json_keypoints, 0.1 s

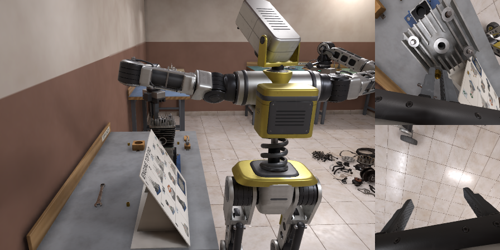R 400 -339 1141, 1 0 -100, 87 50 1, 100. L 298 467 1053, 0 0 -100, -73 -68 0, 12. Base. Camera -977 339 1431, 95 -2 -32, -2 -100 0
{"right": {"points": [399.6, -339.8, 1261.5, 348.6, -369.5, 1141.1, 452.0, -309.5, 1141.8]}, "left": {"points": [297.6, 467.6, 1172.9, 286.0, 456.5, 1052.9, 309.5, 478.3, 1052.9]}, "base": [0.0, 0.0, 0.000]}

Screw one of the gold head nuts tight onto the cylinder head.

{"left": {"points": [297.8, 467.8, 1172.9, 288.2, 464.8, 1052.9, 307.5, 470.1, 1052.9]}, "base": [0.1, 0.0, 0.000]}
